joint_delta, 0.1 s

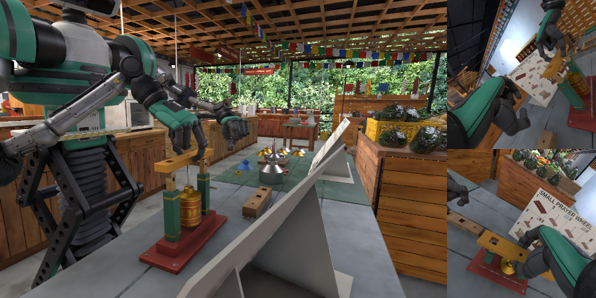R joints 23 19 -37 126 10 -94 49, 428 -35 214, 2 19 -98, 100 0 2, 29, tips 15 24 124, 23 68 125, 6 68 125, -10 42 56, -22 41 51. L joints 15 68 -35 115 115 -17 -58, 464 159 202, 38 -43 -82, -52 64 -57, 11, tips 18 -28 106, 18 -66 108, 6 -44 74, -10 -40 66, -21 -39 60. Torso joints 355. Base. Camera 730 -495 336, -41 89 -19, 91 42 1

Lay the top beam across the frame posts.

R494504500496501511497485t502520494i499487496m499490496r500500500l501499501 L500500500500500500500499t500500500i500499500m500500500r500500500l500500500 B500500500
